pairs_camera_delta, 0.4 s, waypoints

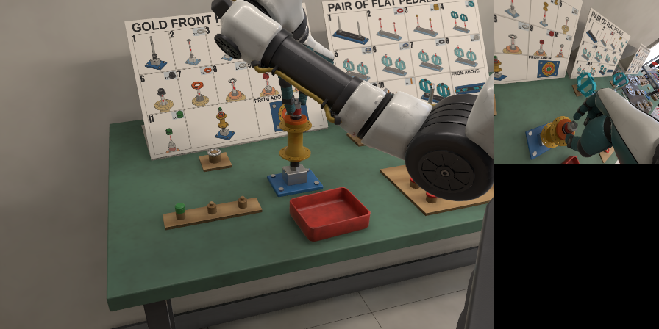R 86 -109 779, 4 87 50, 56 -43 71, 15, tips 15 26 125, 15 68 125, 7 44 74, -10 41 66, -21 39 60. Base. Camera 458, -4 -87 -50

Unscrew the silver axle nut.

position x=+0 y=+0 z=+0 rotation rx=-0.1 ry=-0.2 rz=-0.3 grip=-9 thumb thumb_x=+0 thumb_y=+6 thumb_z=+0 index index_x=+0 index_y=-5 index_z=+0 middle middle_x=+0 middle_y=+0 middle_z=+0 ring ring_x=+0 ring_y=+0 ring_z=+0 little little_x=+0 little_y=+0 little_z=+0 | base forward=+0 left=+0 turn_left=+0.0
